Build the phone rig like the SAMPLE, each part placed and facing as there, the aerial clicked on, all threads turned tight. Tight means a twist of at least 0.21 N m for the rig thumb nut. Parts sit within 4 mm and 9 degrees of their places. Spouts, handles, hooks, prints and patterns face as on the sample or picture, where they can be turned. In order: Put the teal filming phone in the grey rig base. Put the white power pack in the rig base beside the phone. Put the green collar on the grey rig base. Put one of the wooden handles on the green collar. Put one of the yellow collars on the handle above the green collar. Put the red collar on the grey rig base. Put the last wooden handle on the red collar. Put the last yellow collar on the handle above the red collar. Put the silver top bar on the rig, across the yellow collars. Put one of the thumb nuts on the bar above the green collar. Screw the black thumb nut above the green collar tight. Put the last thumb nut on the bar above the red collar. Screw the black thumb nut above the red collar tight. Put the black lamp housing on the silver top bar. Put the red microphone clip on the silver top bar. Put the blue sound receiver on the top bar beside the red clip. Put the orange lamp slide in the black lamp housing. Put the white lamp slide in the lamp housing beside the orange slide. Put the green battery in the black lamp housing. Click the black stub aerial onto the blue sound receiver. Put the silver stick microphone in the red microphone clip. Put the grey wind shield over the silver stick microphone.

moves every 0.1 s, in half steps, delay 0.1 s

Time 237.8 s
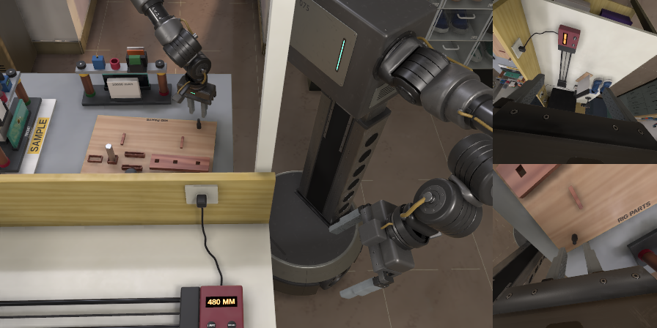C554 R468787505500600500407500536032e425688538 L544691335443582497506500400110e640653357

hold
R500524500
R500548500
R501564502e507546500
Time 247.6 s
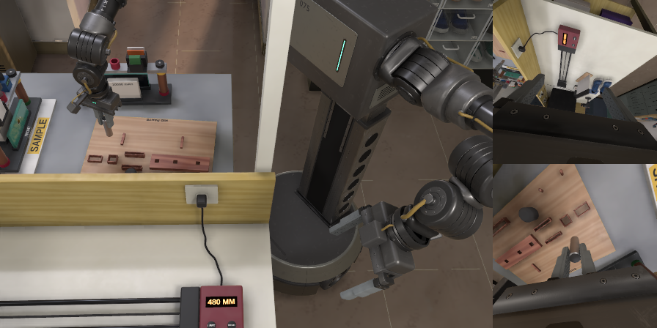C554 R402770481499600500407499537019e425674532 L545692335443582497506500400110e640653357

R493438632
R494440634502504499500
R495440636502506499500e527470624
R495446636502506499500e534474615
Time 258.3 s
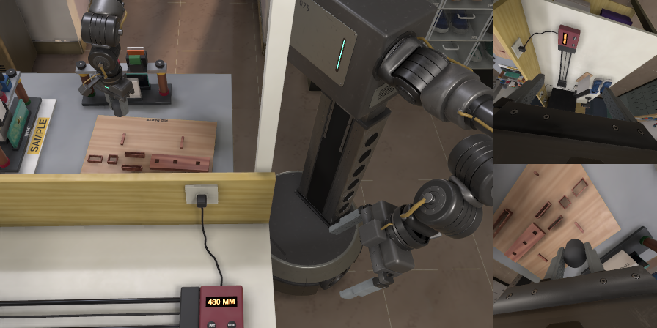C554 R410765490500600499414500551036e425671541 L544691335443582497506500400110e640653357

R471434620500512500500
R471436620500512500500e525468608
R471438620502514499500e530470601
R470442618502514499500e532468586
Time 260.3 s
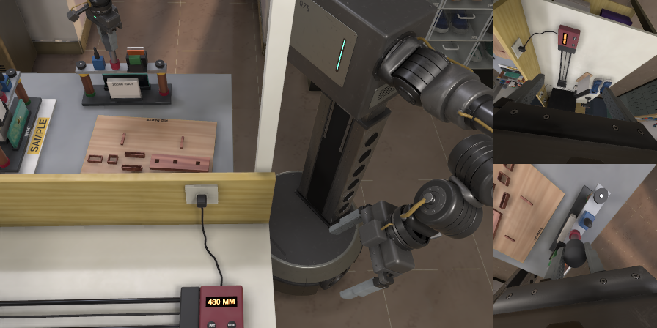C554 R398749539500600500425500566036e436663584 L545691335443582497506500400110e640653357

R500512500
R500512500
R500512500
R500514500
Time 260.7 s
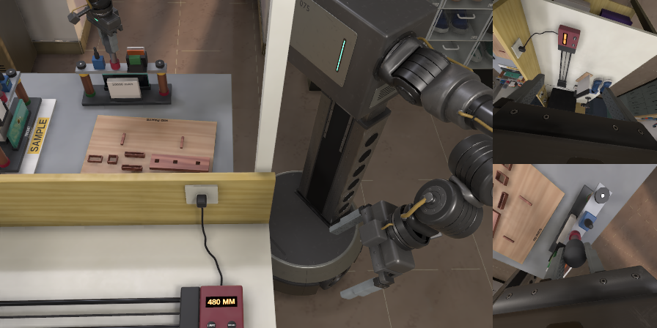C554 R398751539500600500425500566036e435664583 L545691335443582497506500400110e640653357

R500514500
R500514500
R500514500
R500514500
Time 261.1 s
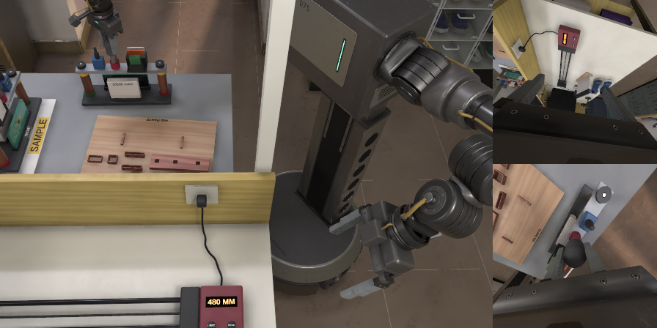C554 R398753539500600500425500566036e435665583 L545691335443582497506500400110e640653357

R500514500
R500514500
R500514500
R500512500
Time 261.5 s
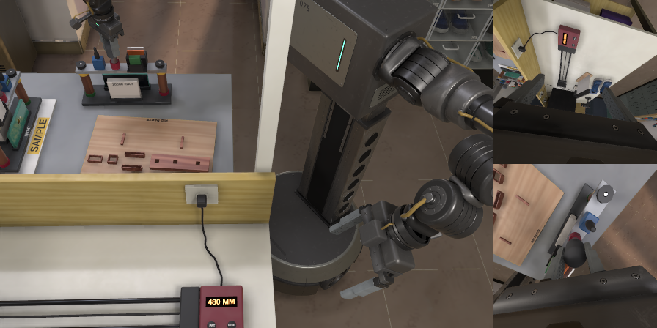C554 R399755539500600500425500566036e435666583 L545691335443582497506500400110e640653357

hold
hold
R498506501500500500500
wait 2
R500504500
R500500500500500500511
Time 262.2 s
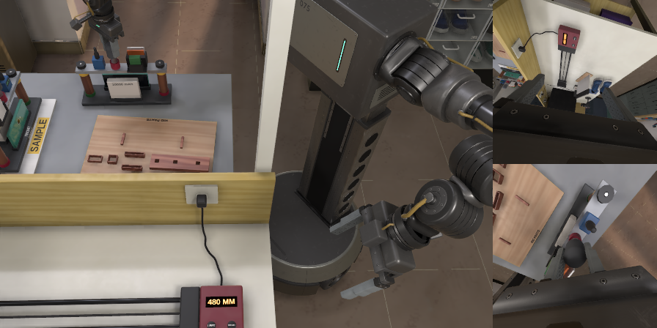C554 R398756539500600500425500566036e435667583 L545691335443582497506500400110e640653357

hold
hold
hold
R500494500
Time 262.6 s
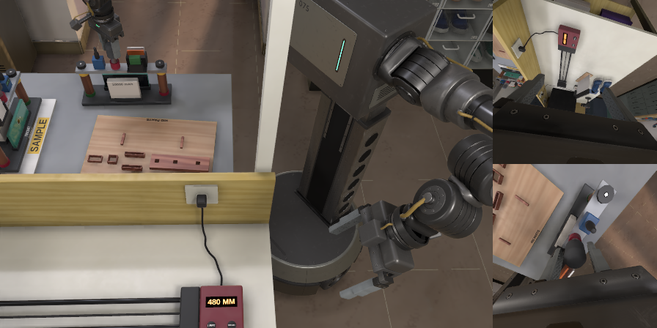C554 R398756539500600500425500566047e435667583 L544691335443582497506500400110e640653357

R500474500
R500450500
R507432500
R521426499
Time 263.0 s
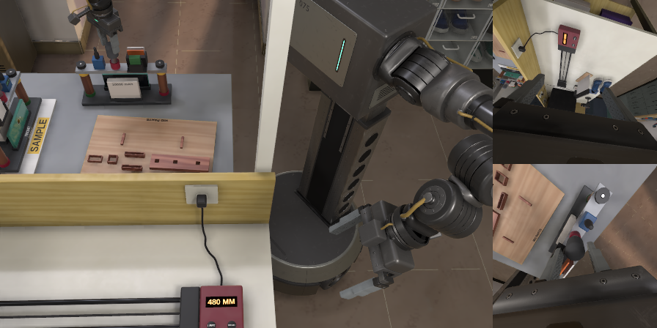C554 R398749539500600500425500566047e435665584 L544691335443582497506500400110e640653357

R548446495e516476523
R575472493e519480528
R595492492e520488530
R600498492
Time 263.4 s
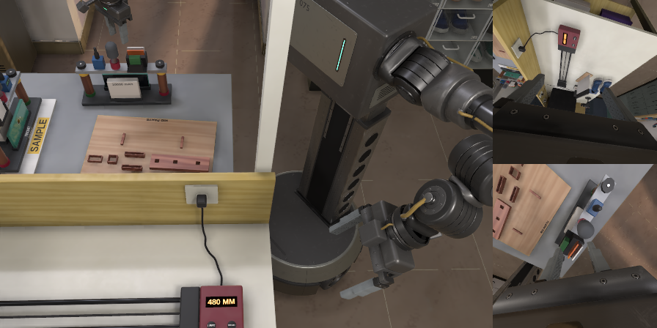C554 R409740537499600500425499566047e439660588 L544691335443582497506500400110e640652357

R586500493
R566500493
R535502496
R512502497
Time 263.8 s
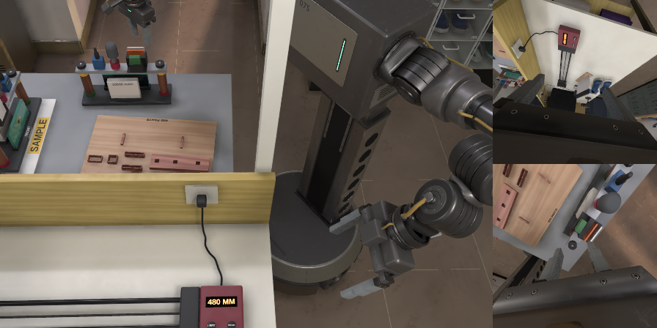C554 R425740536499600500425499566047e441661593 L545691335443582497506500400110e640653357

hold
hold
hold
hold
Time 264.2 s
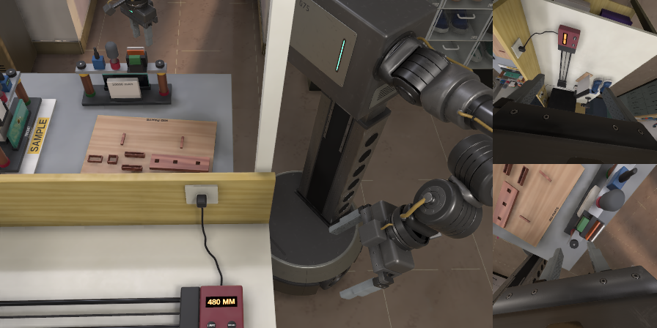C554 R426740536500600500425500566047e441661593 L544691335443582497506500400110e640653357

hold
hold
hold
hold
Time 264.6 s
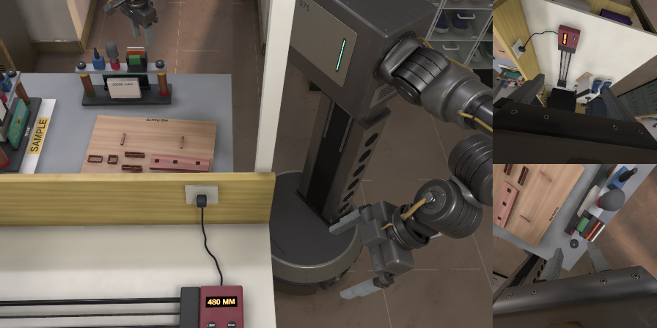C554 R426740536500600500425500566047e441661593 L544691335443582497506500400110e640653357

hold
hold
hold
hold
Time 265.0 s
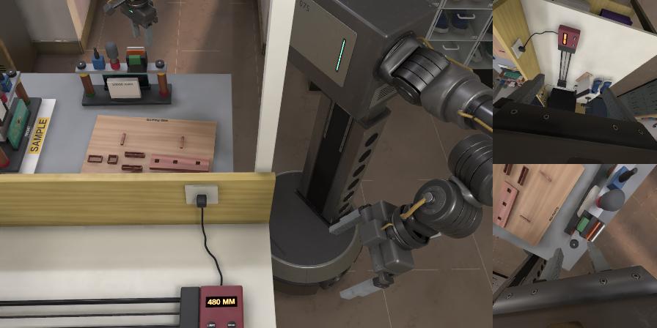C554 R426740536500600500425500566047e441661593 L544691335443582497506500400110e640653357

done
